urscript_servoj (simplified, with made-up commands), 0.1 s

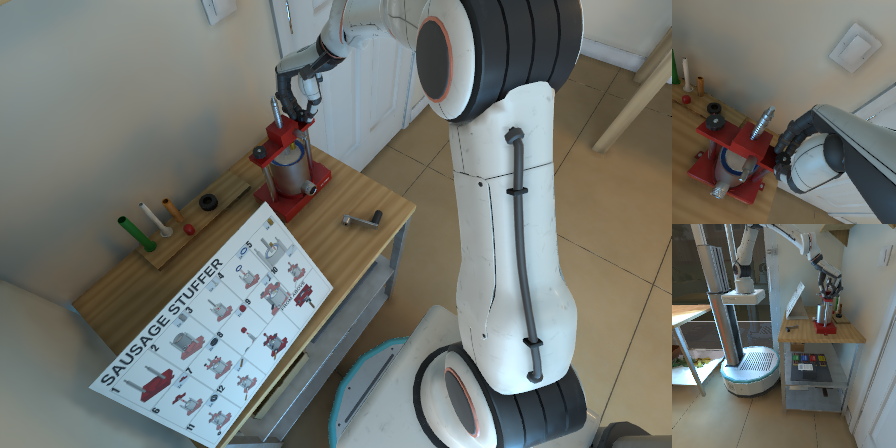R joints 35 33 88 29 43 -71, 682 -303 1005, -1 8 -100, 100 -1 -1, 19, tips 18 51 175, 34 88 177, 8 96 177, -14 61 80, -31 59 72. Torso joints 571. Base. Camera 162 152 1614, 36 -37 -86, -77 -63 -5
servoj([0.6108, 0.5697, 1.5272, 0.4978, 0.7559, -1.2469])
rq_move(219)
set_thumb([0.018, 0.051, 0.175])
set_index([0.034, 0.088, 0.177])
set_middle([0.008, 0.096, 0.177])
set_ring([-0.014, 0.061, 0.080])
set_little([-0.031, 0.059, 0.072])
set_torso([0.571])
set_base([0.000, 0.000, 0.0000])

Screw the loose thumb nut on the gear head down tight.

servoj([0.5886, 0.5389, 1.5759, 0.4717, 0.6458, -1.0554])
rq_move(246)
set_thumb([0.031, 0.090, 0.158])
set_index([0.031, 0.074, 0.172])
set_middle([0.008, 0.074, 0.169])
set_ring([-0.014, 0.062, 0.079])
set_little([-0.030, 0.059, 0.073])
set_base([0.000, 0.000, 0.0001])
